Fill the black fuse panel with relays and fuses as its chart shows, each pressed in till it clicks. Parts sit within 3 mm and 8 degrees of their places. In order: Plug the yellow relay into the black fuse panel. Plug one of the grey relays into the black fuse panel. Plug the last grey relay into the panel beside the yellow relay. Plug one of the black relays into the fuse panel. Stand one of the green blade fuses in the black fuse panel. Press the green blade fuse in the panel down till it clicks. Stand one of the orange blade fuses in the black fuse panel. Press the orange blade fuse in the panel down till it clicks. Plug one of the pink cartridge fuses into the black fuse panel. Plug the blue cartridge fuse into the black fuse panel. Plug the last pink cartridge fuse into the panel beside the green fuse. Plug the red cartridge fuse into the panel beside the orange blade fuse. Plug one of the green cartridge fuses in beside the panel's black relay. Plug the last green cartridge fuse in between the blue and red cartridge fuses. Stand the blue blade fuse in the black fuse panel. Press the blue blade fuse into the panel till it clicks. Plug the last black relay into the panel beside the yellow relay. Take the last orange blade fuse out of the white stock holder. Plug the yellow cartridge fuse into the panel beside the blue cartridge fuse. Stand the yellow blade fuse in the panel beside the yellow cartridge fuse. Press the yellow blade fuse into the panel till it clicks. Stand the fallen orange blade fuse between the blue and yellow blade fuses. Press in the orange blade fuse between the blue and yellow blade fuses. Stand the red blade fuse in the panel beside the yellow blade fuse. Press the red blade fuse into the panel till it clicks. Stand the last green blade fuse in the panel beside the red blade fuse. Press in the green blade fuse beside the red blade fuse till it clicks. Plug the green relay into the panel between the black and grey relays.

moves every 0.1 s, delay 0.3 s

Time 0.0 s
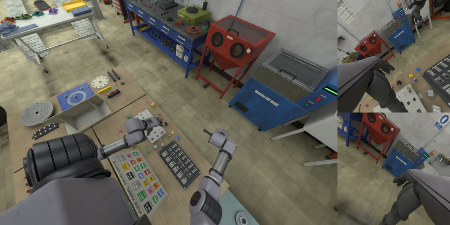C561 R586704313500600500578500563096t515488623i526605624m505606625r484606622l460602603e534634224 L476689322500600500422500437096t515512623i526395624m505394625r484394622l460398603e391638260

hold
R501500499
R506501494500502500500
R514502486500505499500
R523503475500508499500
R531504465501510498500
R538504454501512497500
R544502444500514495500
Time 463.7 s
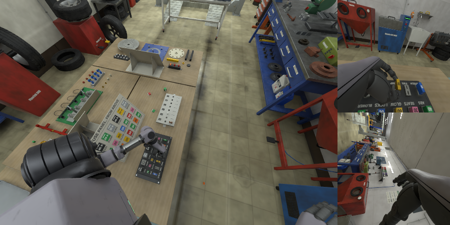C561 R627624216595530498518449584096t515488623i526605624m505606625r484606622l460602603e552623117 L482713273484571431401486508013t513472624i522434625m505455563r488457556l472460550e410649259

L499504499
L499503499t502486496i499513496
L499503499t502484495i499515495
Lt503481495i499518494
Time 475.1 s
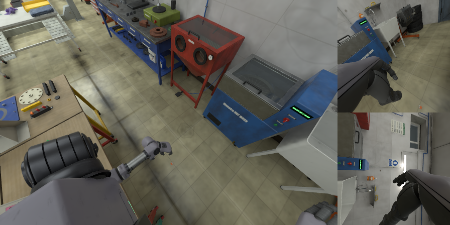C561 R626626215595530498518449584096t515488623i526605624m505606625r484606622l460602603e552625116 L495728285502599483401499485016t515475625i522432625m505456574r489460566l473463560e420652235

L507535513507494498500
L506526510505495499500
L503514506
L501504501502499500500
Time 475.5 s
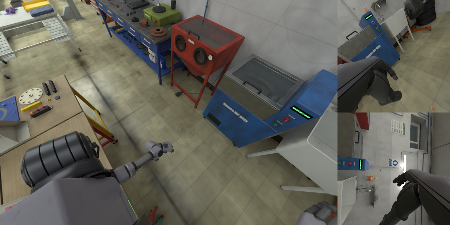C561 R626626215595530498518449584096t515488623i526605624m505606625r484606622l460602603e552625116 L499749293506600496404505473016t515475625i522432625m505456574r489460566l473463560e428655240

hold
L500500500
hold
R500502500 L501502500
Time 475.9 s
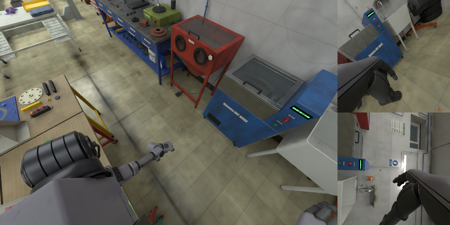C561 R626626215595530498518448584096t515488623i526605624m505606625r484606622l460602603e552625116 L500754295507600500405506470016t515475625i522432625m505456574r489460566l473463560e432656243

R500505500e500505500 L500504500e500505500
R500508500e501508500 L500508500e499509500
R500511500e501511500 L500511500e499512499
R500514500e501514500 L500514500e500515500
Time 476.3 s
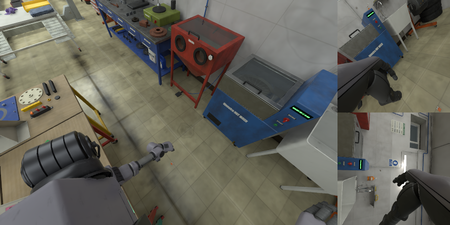C561 R626627215595530498518448584096t515488623i526605624m505606625r484606622l460602603e551625116 L500755295507600501405506470016t515475625i522432625m505456574r489460566l473463560e432656243

R500518500e500518500 L500518500e500518500
R500520500e500520500 L500521500e500520501
R500523500e498523501 L500523500e501521502
R500527500e496525501 L500526500e502522503
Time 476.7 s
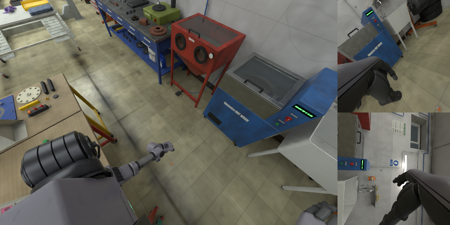C561 R627624217595530498518449584096t515488623i526605624m505606625r484606622l460602603e552622119 L501752297507600501405507470016t515475625i522432625m505456574r489460566l473463560e432653246

R500525500e497524501 L500525500e501522502
R500523500e499523500 L500523500e500522501
R500521500e501522500 L500521500e499522500
R500521500e501521500 L500520500e499521499
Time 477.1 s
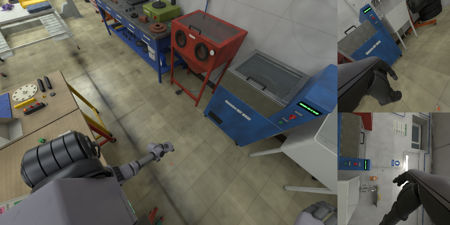C561 R630627217595530498518449584096t515488623i526605624m505606625r484606622l460602603e554624118 L503755296507600501405506469016t515475625i522432625m505456574r489460566l473463560e436654245

R500520500e501520500 L500520500e499521500
R500521500e500521500 L500521500e500521500
R500522500e499521500 L500522500e500521501
R500522500e500521500 L500521500e500521500
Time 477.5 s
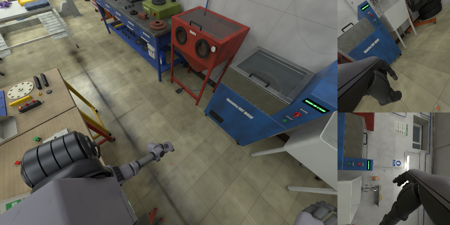C561 R624626214595530497519448584096t515488623i526605624m505606625r484606622l460602603e547625117 L499754295507600501405506471016t515475625i522432625m505456574r489460566l473463560e431655245

R500521500e500521500 L500521500e500521500
R500520500e500521500 L500521500e500521500
R500521500e500521500 L500521500e500521500
R500520500e501520500 L500520500e499521500
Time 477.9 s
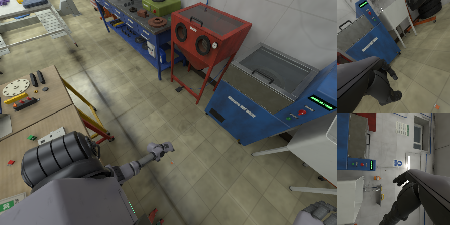C561 R623623212595530497519449584096t515488623i526605624m505606625r484606622l460602603e546621114 L497750293507600501405507470016t515475625i522432625m505456574r489460566l473463560e429651242

R500520500e501520500 L500520500e499521499
R500522500e500522500 L500522500e500521500
R500522500e500522500 L500522500e500521500
R500521500e500521500 L500521500e500522500
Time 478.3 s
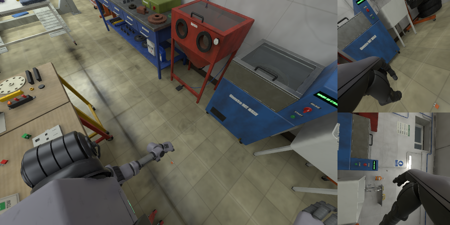C561 R632625214595530498518448584096t515488623i526605624m505606625r484606622l460602603e556623115 L506753293507600501405507470016t515475625i522432625m505456574r489460566l473463560e439652243

R500519500e501520500 L500519500e499521499
R500522500e499522500 L500522500e500521500
R500523500e499522500 L500523500e500522501
R500522500e500521500 L500521500e500522500
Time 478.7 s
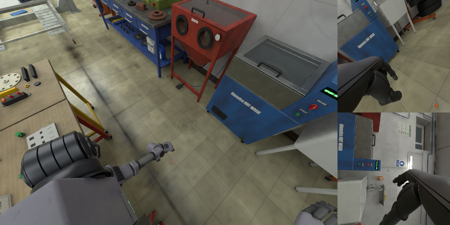C561 R629626216595530497519448584096t515488623i526605624m505606625r484606622l460602603e553623118 L503754296507600501405506470016t515475625i522432625m505456574r489460566l473463560e436653246

R500519500e501520499 L500519500e499521499
R500521500e500521500 L500522500e500521500
R500521500e500521500 L500521500e500521500
R500522500e499522500 L500522500e500521500
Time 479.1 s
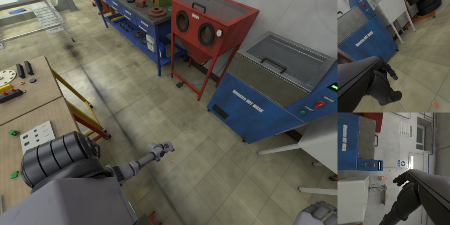C561 R624624214595530497519448584096t515488623i526605624m505606625r484606622l460602603e547622117 L499752295507600501405507471016t515475625i522432625m505456574r489460566l473463560e431652245

R500520500e501520500 L500520500e499521499
R500523500e500523500 L500523500e500522501
R500522500e500522500 L500522500e500522500
R500521500e500521500 L500521500e500521500
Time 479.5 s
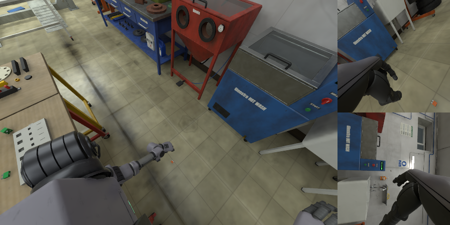C561 R627626215595530497519448584096t515488623i526605624m505606625r484606622l460602603e551624117 L502755296507600501405506470016t515475625i522432625m505456574r489460566l473463560e434654246

R500520500e501521500 L500520500e499521499
R500521500e500521500 L500520500e499521500
R500521500e500521500 L500521500e500521500
R500522500e500521500 L500522500e500521500
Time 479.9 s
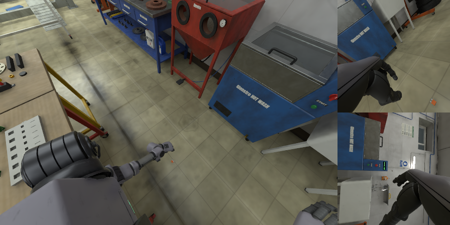C561 R630625217595530498519448584096t515488623i526605624m505606625r484606622l460602603e554622119 L504753298507600501405507470016t515475625i522432625m505456574r489460566l473463560e437652247

R500521500e501521500 L500521500e500522500
R500522500e500522500 L500522500e500522500
R500520500e500521500 L500521500e500521500
R500519500e501519499 L500519500e499521499
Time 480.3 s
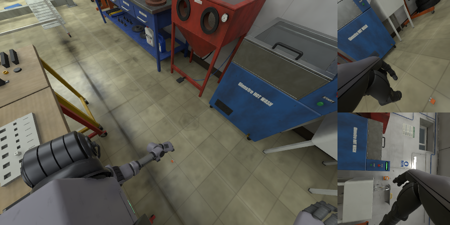C561 R622631217595530497519448584096t515488623i526605624m505606625r484606622l460602603e546628119 L497759298507600501405507470016t515475625i522432625m505456574r489460566l473463560e429658247

R500516500e504517499 L500516500e497520497
R500512500e504513499 L500512500e498517497
R500509500e502509499 L500509500e499511499
R500505500e500505500 L501506500e500506500
